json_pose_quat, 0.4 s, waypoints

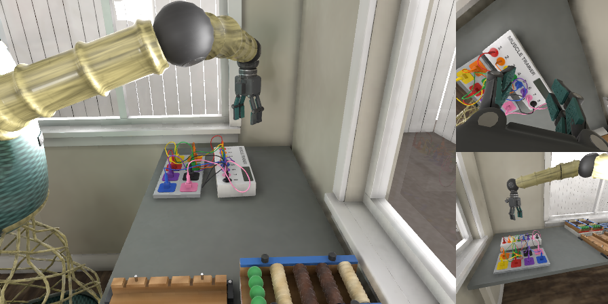R 856 10 228, 0 0 -100, 39 -92 0, 70. Camera 391 -962 574, 34 85 -41, 93 -38 -2
{"arm": {"position": [0.856, 0.010, 0.228], "rotation": [0.001, 0.980, 0.199, -0.002], "gripper": 0.070}}

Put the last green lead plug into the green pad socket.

{"done": true}
